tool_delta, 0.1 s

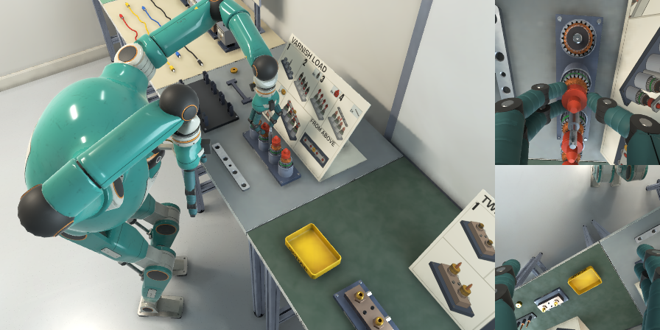R -145 781 614, 0 100 0, 1 0 100, 126, tips 0 -75 146, 12 74 147, -12 74 147. L 21 1033 1038, 0 100 0, 88 0 48, 19, tips 0 17 145, 12 -20 146, -12 -19 146. Base. Camera 1144, -3 76 65, 100 4 0

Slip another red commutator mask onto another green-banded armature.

R500500500 L500500499500500500486t500500500i500500500m500500500 B500500500
